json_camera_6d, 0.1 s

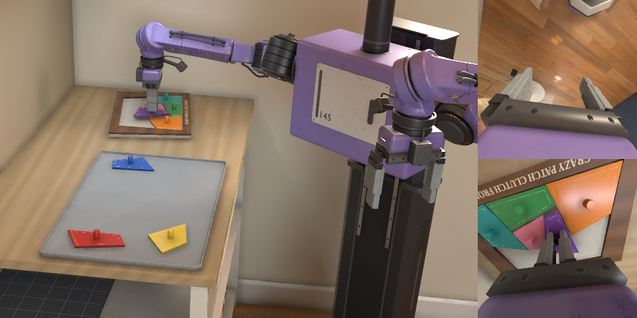R -255 -156 2294, -5 91 42, 0 42 -91, 12. L 272 62 1305, -5 91 42, 96 -8 28, 94. Camera 1685, 5 -91 -42
{"right": {"position": [-0.255, -0.156, 2.294], "rotation": [0.999, 0.045, 0.019, -0.002, 0.422, -0.907], "gripper": 0.012}, "left": {"position": [0.272, 0.062, 1.305], "rotation": [-0.288, -0.417, 0.862, 0.956, -0.075, 0.283], "gripper": 0.094}}

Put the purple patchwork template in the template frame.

{"right": {"position": [-0.255, -0.151, 2.297], "rotation": [0.999, 0.045, 0.019, -0.002, 0.422, -0.907], "gripper": 0.008}, "left": {"position": [0.272, 0.062, 1.305], "rotation": [-0.288, -0.418, 0.862, 0.956, -0.075, 0.283], "gripper": 0.094}}
